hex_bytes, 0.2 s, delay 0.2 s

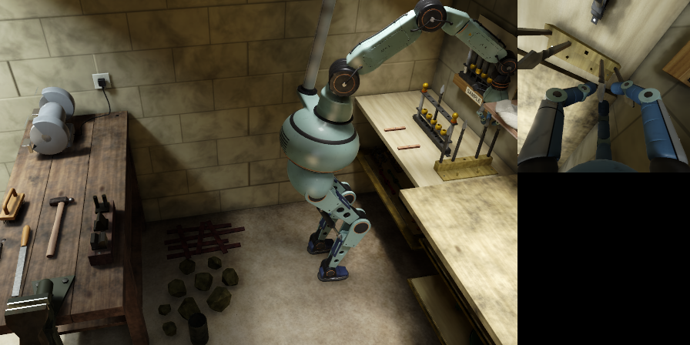R 925 1033 1650, 5 100 1, 98 -5 19, 26, tips 0 -21 147, 18 10 146, -18 10 146. Base. Camera 1963, 0 62 79, 100 0 0

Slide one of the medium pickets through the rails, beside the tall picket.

800800800800800800D508008258007F17EA80E81080280E800800800
